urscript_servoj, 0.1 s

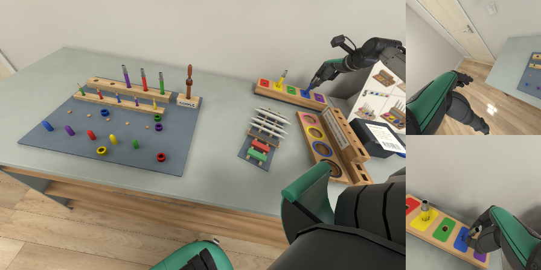R joints 121 101 -102 65 83 -55 17, 401 -779 897, 14 10 -99, 65 -76 2, 5, tips 16 32 124, 16 59 126, 7 45 63, -10 43 56, -22 42 51. L joints 146 48 -76 81 83 -116 45, 484 287 1290, 0 0 -100, -95 -30 0, 96, tips 15 12 123, 21 -106 124, 4 -106 125, -13 -107 122, -28 -104 102. Torso joints 171. Base. Head -32 39. Camera 166 -46 1208, 50 -42 -76, -52 -84 12
servoj([2.1160, 1.7704, -1.7835, 1.1416, 1.4547, -0.9581, 0.2953]) # right
rq_move(242) # right
set_thumb([0.016, 0.032, 0.124]) # right
set_index([0.016, 0.059, 0.126]) # right
set_middle([0.007, 0.045, 0.063]) # right
set_ring([-0.010, 0.043, 0.056]) # right
set_little([-0.022, 0.042, 0.051]) # right
servoj([2.5474, 0.8376, -1.3292, 1.4167, 1.4418, -2.0164, 0.7771]) # left
rq_move(0) # left
set_thumb([0.015, 0.012, 0.123]) # left
set_index([0.021, -0.106, 0.124]) # left
set_middle([0.004, -0.106, 0.125]) # left
set_ring([-0.013, -0.107, 0.122]) # left
set_little([-0.028, -0.104, 0.102]) # left
set_torso([0.171])
set_base([0.000, 0.000, 0.0000])
set_head([-0.5658, 0.6825])

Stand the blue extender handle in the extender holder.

servoj([2.1256, 1.7622, -1.7074, 1.1555, 1.4180, -1.0380, 0.2988]) # right
rq_move(227) # right
set_thumb([0.016, 0.027, 0.124]) # right
set_index([0.015, 0.066, 0.126]) # right
set_middle([0.007, 0.045, 0.065]) # right
set_ring([-0.010, 0.042, 0.057]) # right
set_little([-0.022, 0.041, 0.052]) # right
servoj([2.5471, 0.8388, -1.3291, 1.4171, 1.4419, -2.0160, 0.7766]) # left
set_base([0.000, 0.000, 0.0001])
set_head([-0.5659, 0.6811])
